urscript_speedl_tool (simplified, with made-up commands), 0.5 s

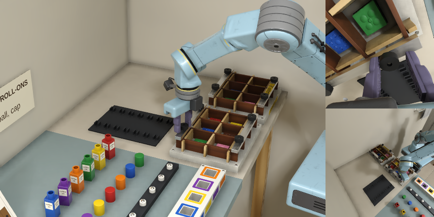R 74 778 1336, 0 100 0, -68 0 -73, 35. Camera 855, 0 48 88, 100 -1 0

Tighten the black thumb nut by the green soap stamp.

speedl(in_tool([-0.015, -0.004, -0.006, 0.00, 0.00, -1.08]), a=5)
rq_move(132)
